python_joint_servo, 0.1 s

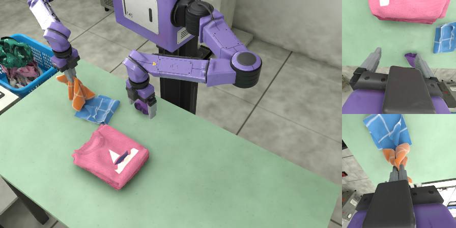R joints 83 39 93 111 -59 -111 12, 441 -95 962, 0 0 -100, 99 11 0, 6. L joints 87 72 88 134 -61 -106 94, 368 232 962, 0 0 -100, -2 -100 0, 94. Torso joints 782. Base. Camera 878 828 1835, -48 -43 -76, -66 75 0
right.servo_j([1.445, 0.678, 1.629, 1.944, -1.037, -1.937, 0.210])
right.gripper.move(0.006)
left.servo_j([1.515, 1.261, 1.538, 2.345, -1.058, -1.844, 1.645])
left.gripper.move(0.094)
torso.move(0.782)
base.move(0.000, 0.000, 0.000)

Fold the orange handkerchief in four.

right.gripper.move(0.001)
